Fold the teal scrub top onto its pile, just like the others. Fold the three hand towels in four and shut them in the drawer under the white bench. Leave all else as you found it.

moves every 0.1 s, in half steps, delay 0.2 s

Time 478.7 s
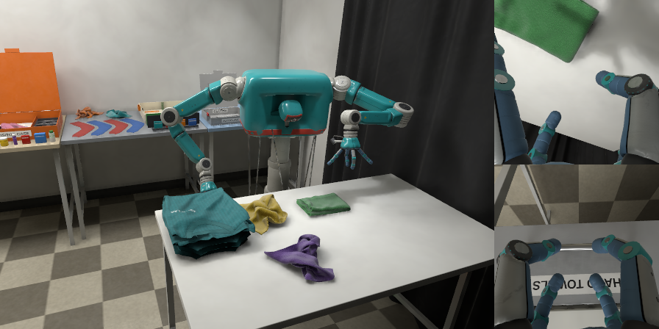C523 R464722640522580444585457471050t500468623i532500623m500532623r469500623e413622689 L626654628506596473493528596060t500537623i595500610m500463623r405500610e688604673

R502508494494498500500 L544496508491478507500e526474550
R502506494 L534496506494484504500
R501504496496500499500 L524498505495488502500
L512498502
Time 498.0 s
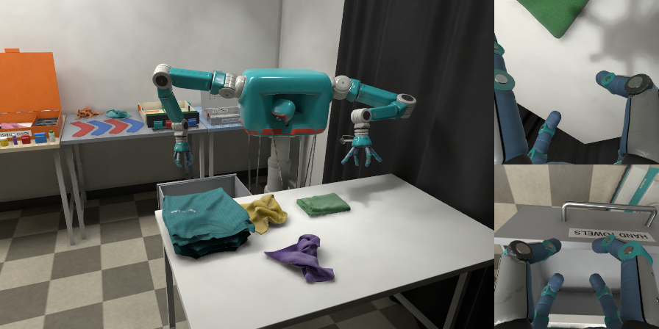C523 R421690697506598483594489469050t500468623i532500623m500532623r468500623e405569686 L637653630507594466474534590060t500537623i595500610m500463623r405500610e695598685

R524494415505492504500
R525496419504492502500
R526496424504492502500
R524496422505494504500
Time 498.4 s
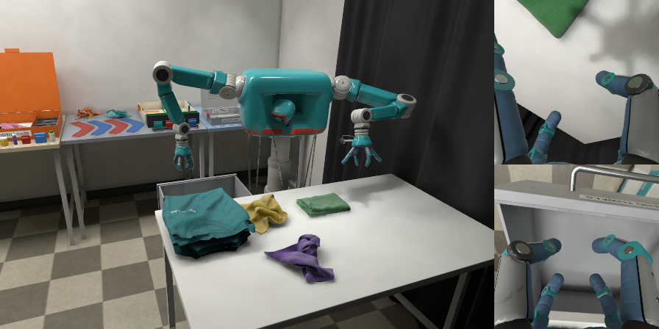C523 R426689679504599489596494474050t500468623i532500623m500532623r468500623e406566680 L637653630507594466474534590060t500537623i595500610m500463623r405500610e695598685

R526494424505494504500
R530494423507492502500t500495500i505500500m500505500r495500500
R534492422507490502500
R545488427506490501500
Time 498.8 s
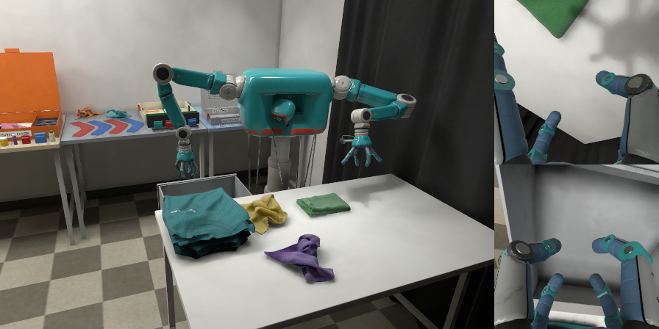C523 R432688662502600493598497479050t500468623i532500623m500532623r468500623e406569677 L637653630507594466474534590060t500537623i595500610m500463623r405500610e695598685

R561484438504490502500e496544491
R572482449504492502500e497558490
R577482460503492500500
R581482462501492502500
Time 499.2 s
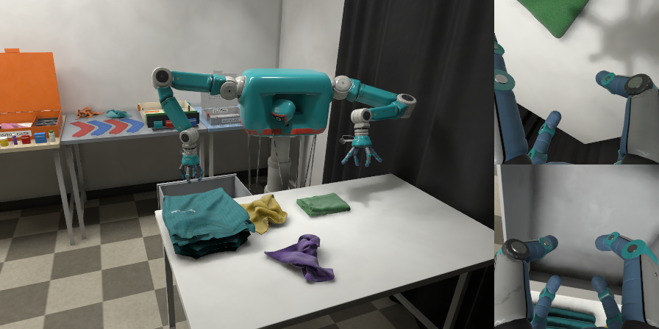C523 R443686648501600497599499485060t500463623i537500623m500536623r464500623e405578675 L637653630507594466474534590060t500537623i595500610m500463623r405500610e695598685

R583482468501492502500
R585482470503492500500
R584482472503492500500
R584482472503492500500
